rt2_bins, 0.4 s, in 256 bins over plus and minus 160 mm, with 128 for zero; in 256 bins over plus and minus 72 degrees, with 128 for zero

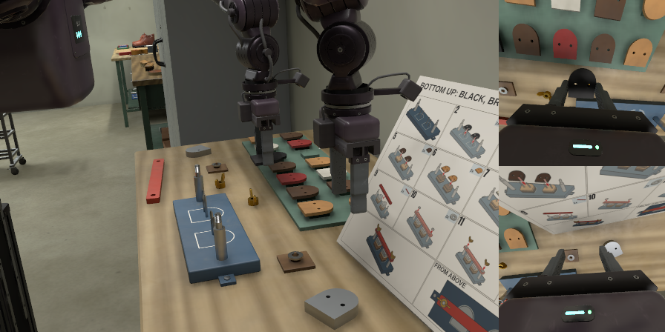R 502 -209 123, 0 0 -100, 3 -100 0, 66. L 439 113 95, 1 1 -100, 4 -100 0, 51. Base. Camera 275 -854 398, 13 94 -31, 99 -16 -7

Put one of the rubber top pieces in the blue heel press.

0 128 128 128 128 128 128 101 80 56 128 128 129 129 161 128 128 128
